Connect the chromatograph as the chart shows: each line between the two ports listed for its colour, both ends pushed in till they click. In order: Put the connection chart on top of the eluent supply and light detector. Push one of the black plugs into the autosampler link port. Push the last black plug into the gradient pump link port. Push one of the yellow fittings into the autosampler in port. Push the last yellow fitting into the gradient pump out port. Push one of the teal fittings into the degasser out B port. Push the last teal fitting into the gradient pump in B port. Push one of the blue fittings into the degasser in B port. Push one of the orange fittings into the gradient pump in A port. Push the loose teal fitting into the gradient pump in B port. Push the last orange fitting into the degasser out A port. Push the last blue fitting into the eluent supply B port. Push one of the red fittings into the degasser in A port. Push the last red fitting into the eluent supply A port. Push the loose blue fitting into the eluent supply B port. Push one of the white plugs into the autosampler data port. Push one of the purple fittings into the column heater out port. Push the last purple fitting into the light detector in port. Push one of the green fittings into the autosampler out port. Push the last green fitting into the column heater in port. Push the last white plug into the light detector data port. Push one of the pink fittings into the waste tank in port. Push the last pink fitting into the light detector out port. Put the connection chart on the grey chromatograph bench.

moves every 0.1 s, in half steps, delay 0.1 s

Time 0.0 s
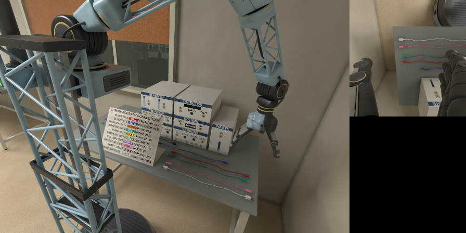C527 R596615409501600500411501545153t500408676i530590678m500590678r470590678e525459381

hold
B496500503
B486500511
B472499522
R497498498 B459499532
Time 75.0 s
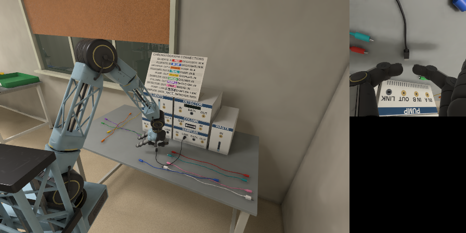C527 R475679494493592538400492501019t500478658i530623659m500520660r470623659e430525415

R500500500
hold
R500500500
hold
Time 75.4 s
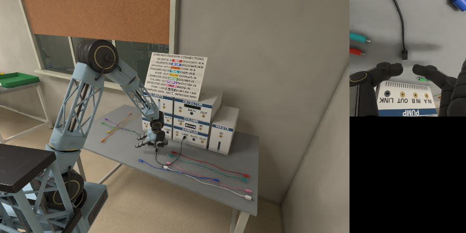C527 R475679494493592538400492501019t500478658i530623659m500520660r470622659e431525415

hold
R502498499
hold
hold
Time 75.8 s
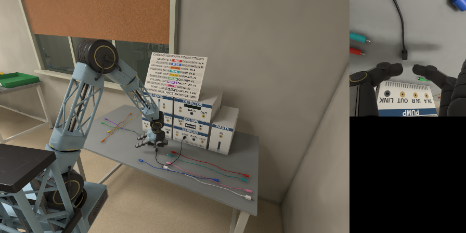C527 R475679494493592538400492501019t500478658i530623659m500520660r470622659e431525415

hold
R500516497498512501500t500498501m500501500
R502532496498524501500
R502548496498530501500t500499500
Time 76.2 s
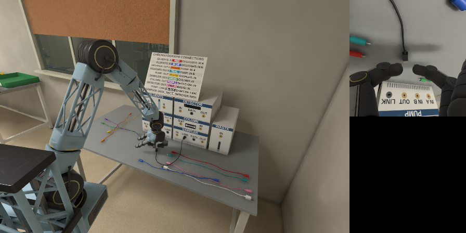C527 R475682494495592538401491510020t500477658i530623659m500520660r470622659e431526417

R502552496499530498500
R500546497499520498500e514516525
R499534498500510500500e514514519
R499518498
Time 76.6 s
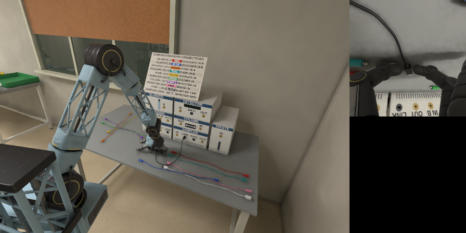C527 R475692493501593538404491525020t500478657i530623659m500521660r470622659e435529421

Rt500499501
Rt500498502
hold
R498506501t500499502i500502498m500498499r500502498
Rt500503502m500495500
R498508504m500495500
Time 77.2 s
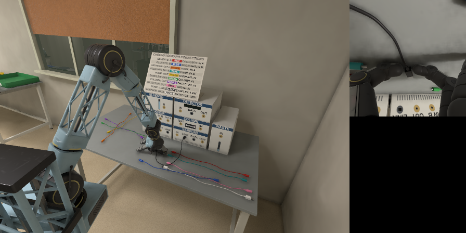C527 R476692493502592538404492525018t500479656i530622659m500520660r470622660e435529422

Rt500503502m500495500r500503497
R495506504t500502502m500495500
R497498503m500495500
R497488503t500500501i500502498m500495498r500503497e499494490
